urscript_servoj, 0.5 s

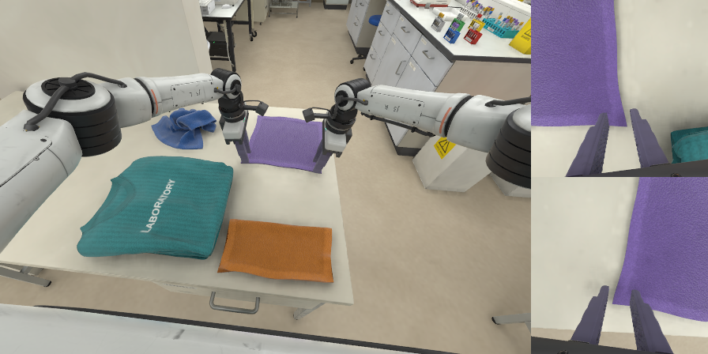R joints 86 15 -108 52 -79 66 -51, 613 -117 859, 7 10 -99, 100 -5 6, 33. L joints 85 11 -108 43 -76 67 -60, 633 123 859, 7 -11 -99, -100 -1 -7, 33. Torso joints 403. Base. Head 6 52. Camera 145 7 1365, 62 6 -78, 10 -100 0
servoj([1.5026, 0.2564, -1.8772, 0.9136, -1.3760, 1.1570, -0.8923]) # right
rq_move(190) # right
servoj([1.4862, 0.1943, -1.8782, 0.7464, -1.3247, 1.1758, -1.0492]) # left
rq_move(189) # left
set_torso([0.403])
set_base([0.000, 0.000, 0.0000])
set_head([0.0994, 0.9007])

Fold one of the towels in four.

servoj([1.4623, 0.2320, -1.8788, 0.8615, -1.3821, 1.1330, -0.9169]) # right
servoj([1.4437, 0.1694, -1.8766, 0.6830, -1.3275, 1.1543, -1.0850]) # left
